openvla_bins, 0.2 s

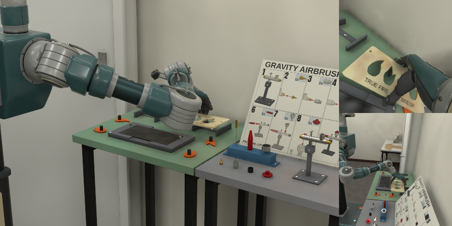R 77 16 1984, 3 93 36, 57 -31 76, 96, tips 16 -23 117, 21 104 125, 4 99 127, -13 100 122, -28 110 98. Base. Camera 683, 0 -95 -31

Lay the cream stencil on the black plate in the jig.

103 131 119 130 126 128 253 128 128 128 128 128 128 128 128 128 128 128 128 128 128 128 128 128 128
